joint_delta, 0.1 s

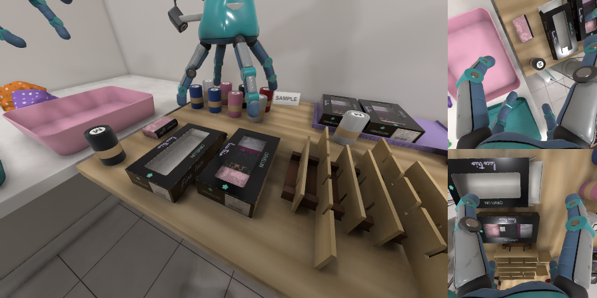R joints 110 23 -99 87 111 -71 148, 427 2 126, -1 -5 -100, 35 -93 5, 126, tips 0 -83 117, 84 0 117, 0 83 117, -83 0 117. L joints 85 84 -73 108 -66 78 -50, 437 315 211, 2 -26 -97, -3 -97 26, 106, tips 0 98 105, 63 0 123, 0 -22 123, -63 0 123. Torso joints 409. Base. Camera 163 4 213, 78 3 -62, 4 -100 0

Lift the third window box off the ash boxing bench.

R512428504466508523533500t500500501i499500500m500500500r500500500 L498500499501499498500501t500500500i500500500m500500500r500500500 T501 B500500500
